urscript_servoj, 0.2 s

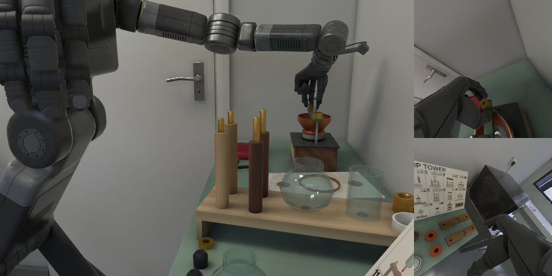R joints 116 102 -96 132 -120 105 -100, 289 -501 348, 0 0 -100, 50 -87 0, 96, tips 15 -12 123, 21 106 124, 4 106 125, -13 107 122, -28 104 102. L joints 75 16 -67 34 33 -111 119, 590 339 186, -4 3 -100, 33 -94 -5, 29, tips 15 -25 124, 24 -68 125, 6 -69 125, -10 -40 66, -21 -39 60. Torso joints 372. Base. Camera 440 -759 377, -15 95 -26, 99 15 -3
servoj([2.0235, 1.7871, -1.6800, 2.2962, -2.0867, 1.8255, -1.7510]) # right
rq_move(0) # right
set_thumb([0.015, -0.012, 0.123]) # right
set_index([0.021, 0.106, 0.124]) # right
set_middle([0.004, 0.106, 0.125]) # right
set_ring([-0.013, 0.107, 0.122]) # right
set_little([-0.028, 0.104, 0.102]) # right
servoj([1.3030, 0.2778, -1.1654, 0.5994, 0.5817, -1.9352, 2.0773]) # left
rq_move(178) # left
set_thumb([0.015, -0.025, 0.124]) # left
set_index([0.024, -0.068, 0.125]) # left
set_middle([0.006, -0.069, 0.125]) # left
set_ring([-0.010, -0.040, 0.066]) # left
set_little([-0.021, -0.039, 0.060]) # left
set_torso([0.372])
set_base([0.000, 0.000, 0.0000])

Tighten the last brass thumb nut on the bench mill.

servoj([2.0241, 1.7859, -1.6794, 2.2979, -2.0851, 1.8276, -1.7488]) # right
servoj([1.3115, 0.2588, -1.1589, 0.5477, 0.5800, -1.9319, 2.0913]) # left
rq_move(196) # left
set_thumb([0.015, -0.028, 0.124]) # left
set_index([0.024, -0.064, 0.125]) # left
set_middle([0.006, -0.064, 0.125]) # left
set_base([0.000, 0.000, 0.0002])
